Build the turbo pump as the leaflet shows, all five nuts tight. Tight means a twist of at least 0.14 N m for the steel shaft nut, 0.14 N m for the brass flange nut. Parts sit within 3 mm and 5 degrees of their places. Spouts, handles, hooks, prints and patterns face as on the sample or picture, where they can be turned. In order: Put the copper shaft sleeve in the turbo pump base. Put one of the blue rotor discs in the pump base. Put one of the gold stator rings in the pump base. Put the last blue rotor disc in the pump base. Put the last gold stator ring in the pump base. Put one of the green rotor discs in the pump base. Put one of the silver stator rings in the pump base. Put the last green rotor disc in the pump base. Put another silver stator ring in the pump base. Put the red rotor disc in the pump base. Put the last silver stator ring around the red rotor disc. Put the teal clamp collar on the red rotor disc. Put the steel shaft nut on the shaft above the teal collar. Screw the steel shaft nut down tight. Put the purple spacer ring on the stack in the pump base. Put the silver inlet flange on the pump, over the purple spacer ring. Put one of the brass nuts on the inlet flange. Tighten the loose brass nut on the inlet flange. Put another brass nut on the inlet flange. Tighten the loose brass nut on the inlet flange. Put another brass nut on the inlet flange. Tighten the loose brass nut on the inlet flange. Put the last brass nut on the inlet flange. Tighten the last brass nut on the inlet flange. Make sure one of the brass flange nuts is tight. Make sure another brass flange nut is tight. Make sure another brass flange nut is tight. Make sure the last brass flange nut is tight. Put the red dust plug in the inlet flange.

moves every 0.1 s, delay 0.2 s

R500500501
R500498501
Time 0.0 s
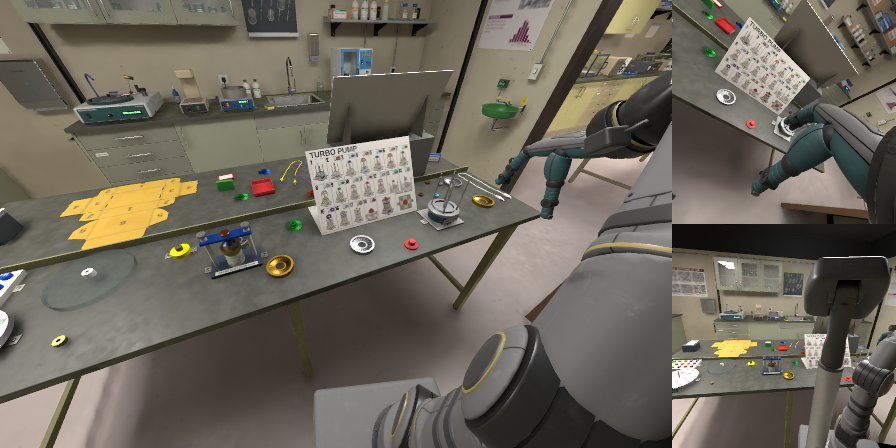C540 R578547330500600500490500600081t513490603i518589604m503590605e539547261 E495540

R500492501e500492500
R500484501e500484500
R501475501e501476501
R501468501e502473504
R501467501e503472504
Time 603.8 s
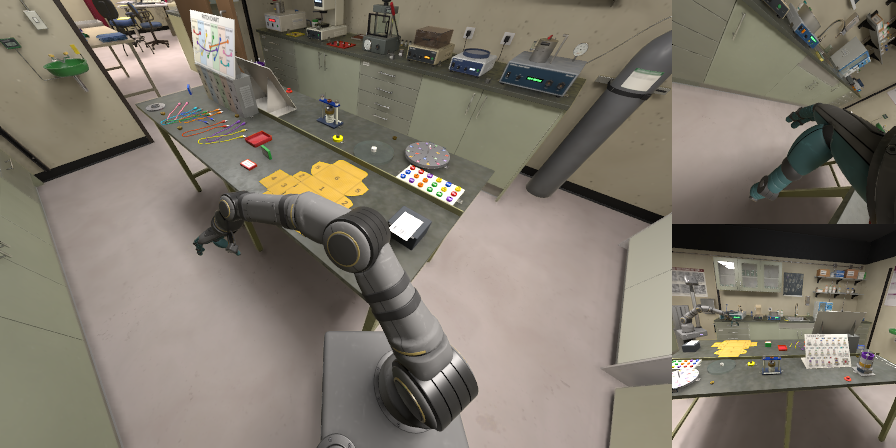C550 R417637342497600500400497502081t513485601i518594602m503594603e511571306 E500550

B505565414
B505563417
B505560420
B504557425
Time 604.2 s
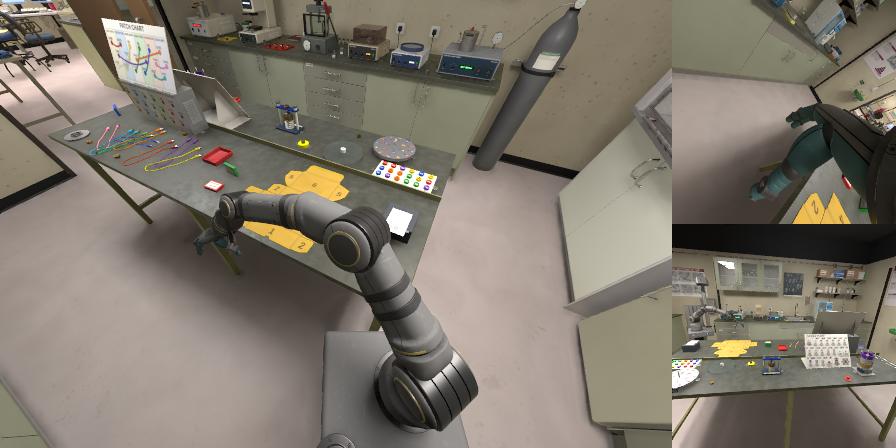C550 R417637342497600500400497502081t513485601i518594602m503594603e511571307 E500550

B504553429
B503549434
B503546439
B502542445
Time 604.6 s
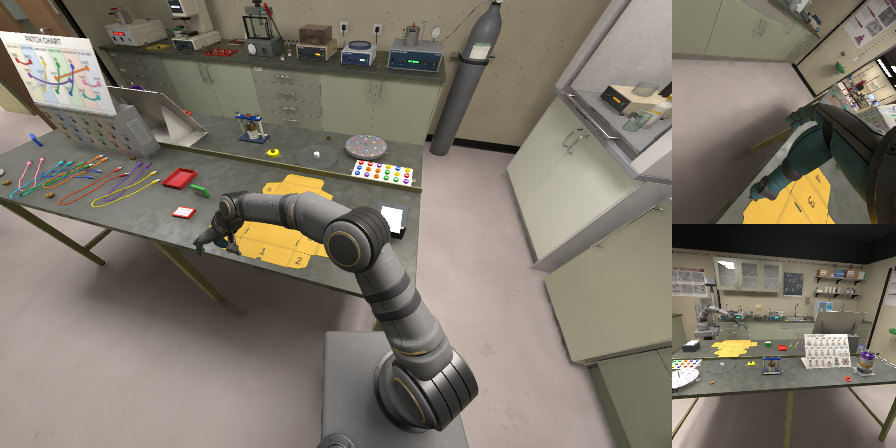C550 R417637342497600500400497502081t513485601i518594602m503594603e511571307 E500550

B502537451
B501531458
B501527464
B500522471
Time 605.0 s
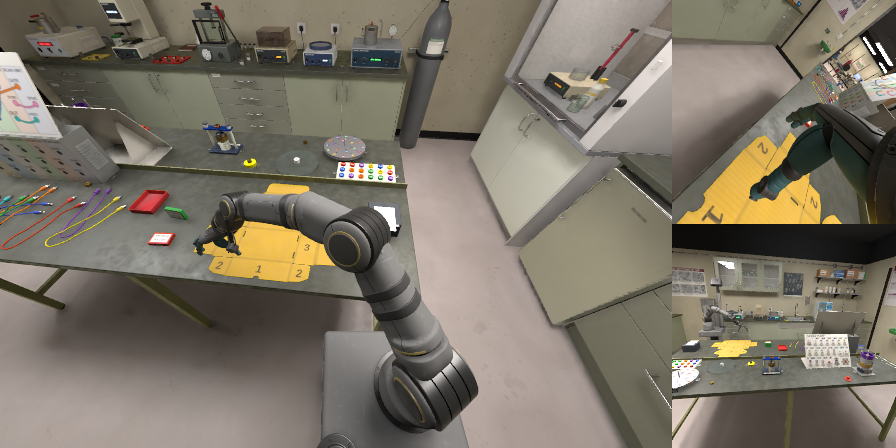C550 R418637342497600500400497502081t513485601i518594602m503594603e512570306 E500550

B500516478
B500510486
B500505493
hold
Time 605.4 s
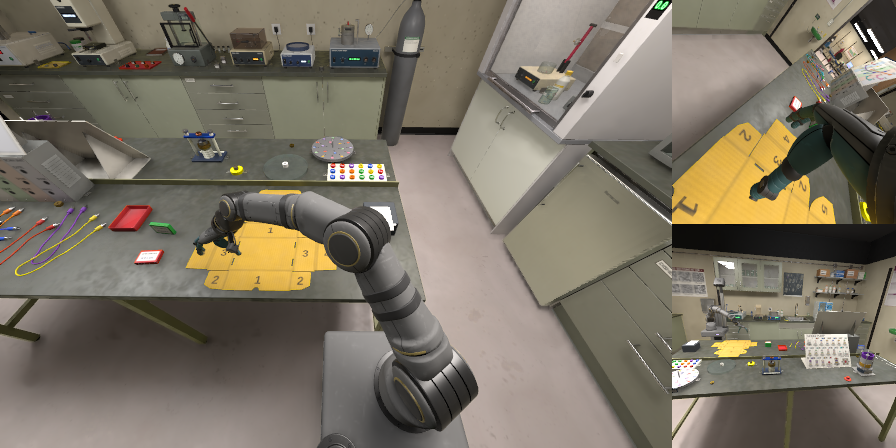C550 R418637342497600500400497502081t513485601i518594602m503594603e512570306 E500550

hold
hold
B500502500
B500505500
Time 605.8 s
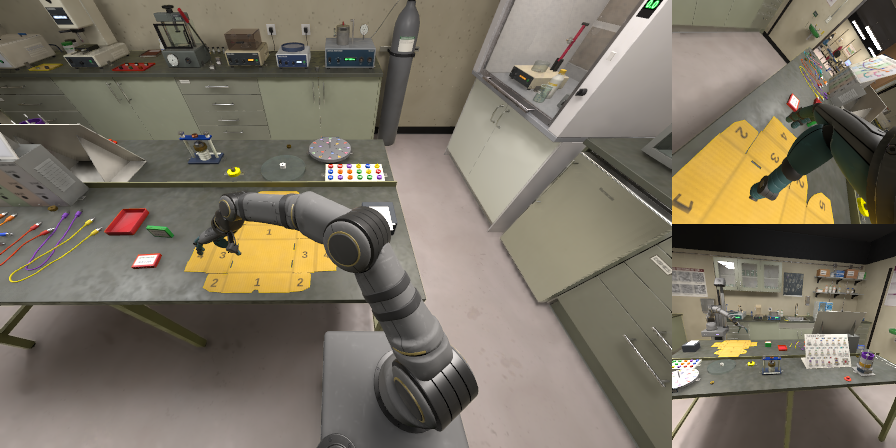C550 R417637342497600500400497502081t513485601i518594602m503594603e511571306 E500550

B500509500
B500512500
B500517500
B500521500
